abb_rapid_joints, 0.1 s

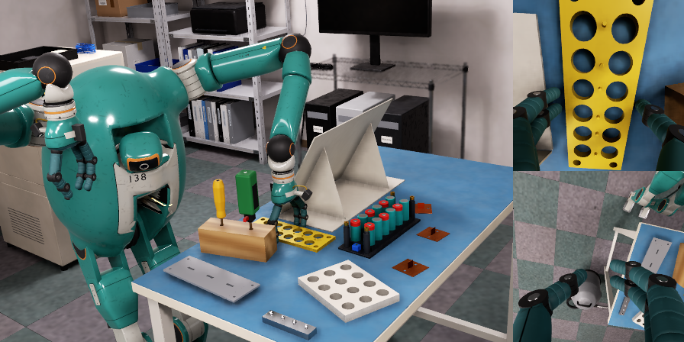R joints 92 88 -52 107 -70 108 113, 399 -333 334, 0 0 -100, -39 92 0, 28, tips 0 -23 146, 12 22 147, -12 22 147. L joints 108 62 -125 113 -90 46 -14, 405 239 16, 0 2 -100, 14 -99 -2, 95, tips 0 57 146, 12 -56 146, -12 -56 147. Torso joints 473. Base. Camera 1556 -854 793, -71 61 -35, 68 73 -8
T_ROB_R: MoveAbsJ [91.8,88.0,-52.0,107.0,-70.0,107.8,112.9], vmax, fine, tool0;
T_ROB_R: g_MoveTo 28.4;
T_ROB_R: Set_thumb [0.0,-23.2,145.7];
T_ROB_R: Set_index [11.5,22.3,146.7];
T_ROB_R: Set_middle [-11.5,22.2,146.8];
T_ROB_L: MoveAbsJ [108.0,61.6,-125.1,112.9,-90.4,45.7,-13.9], vmax, fine, tool0;
T_ROB_L: g_MoveTo 95.3;
T_ROB_L: Set_thumb [0.0,56.6,145.5];
T_ROB_L: Set_index [11.5,-56.0,146.5];
T_ROB_L: Set_middle [-11.5,-55.6,146.9];
Set_torso [472.6];
Set_base [0.0,0.0,0.0];

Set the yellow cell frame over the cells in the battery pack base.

T_ROB_R: MoveAbsJ [91.9,87.9,-52.0,106.9,-70.0,107.9,112.9], vmax, fine, tool0;
T_ROB_R: g_MoveTo 28.2;
T_ROB_R: Set_thumb [0.0,-22.6,145.6];
T_ROB_R: Set_index [11.5,21.9,146.6];
T_ROB_R: Set_middle [-11.5,22.3,146.7];
T_ROB_L: MoveAbsJ [107.8,61.2,-125.2,112.6,-90.7,45.8,-13.5], vmax, fine, tool0;
T_ROB_L: g_MoveTo 88.5;
T_ROB_L: Set_thumb [0.0,50.6,145.5];
T_ROB_L: Set_index [11.5,-51.0,146.5];
T_ROB_L: Set_middle [-11.5,-52.5,146.9];
